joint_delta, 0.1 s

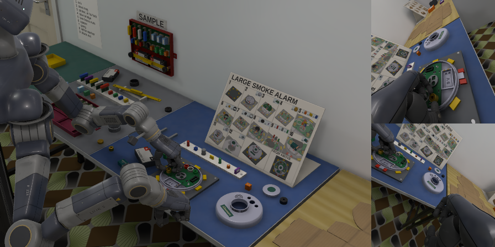R joints 93 59 -68 101 75 -80 -22, 423 -413 115, 0 0 -100, 94 34 0, 11, tips 17 28 106, 17 65 108, 6 43 74, -10 40 66, -21 39 60. L joints 3 34 -50 90 16 -74 18, 492 -68 21, 3 -2 -100, -83 55 -4, 10, tips 17 -29 106, 18 -64 108, 7 -44 72, -10 -40 64, -22 -39 58. Torso joints 551. Base. Camera 209 -1402 1070, 21 82 -53, 97 -25 -1

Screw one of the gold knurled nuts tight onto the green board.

R500500500500500500500501t500500500i500499500m500500500r500500500l500500500 L400503522485318392778493t500495500i501505500m500500502r500499502l500500501 B500500500
